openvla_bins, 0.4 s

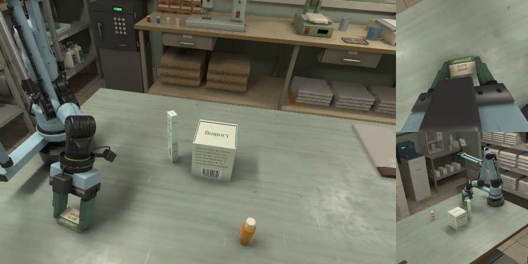R -286 192 562, -20 95 24, -93 -26 26, 61. Camera 1386, 5 -80 -60

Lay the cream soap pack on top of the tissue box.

142 105 120 129 117 120 149
